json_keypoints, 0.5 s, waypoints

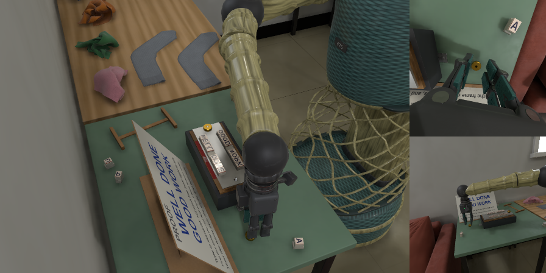R 705 440 55, 0 2 -100, 22 98 2, 31. Camera 973 863 822, -24 -67 -70, -94 35 -2
{"arm": {"points": [704.4, 438.4, 174.6, 699.3, 415.2, 54.2, 710.4, 465.3, 55.0]}}

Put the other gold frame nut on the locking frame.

{"arm": {"points": [705.0, 439.0, 138.7, 700.0, 414.9, 18.5, 710.0, 465.3, 18.9]}}
